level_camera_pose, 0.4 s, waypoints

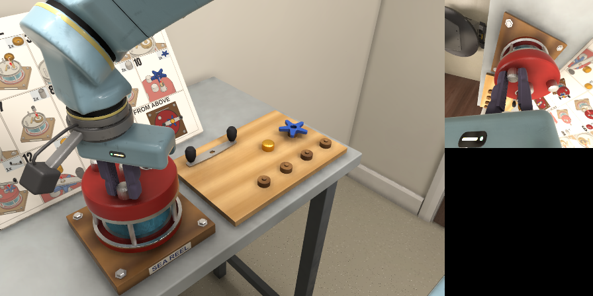R -136 318 355, 0 100 1, -97 0 24, 18. Camera 449, -1 59 81, 100 1 0
R466579339500600501403500524018

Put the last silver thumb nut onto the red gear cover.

R468579340501600501461500592000
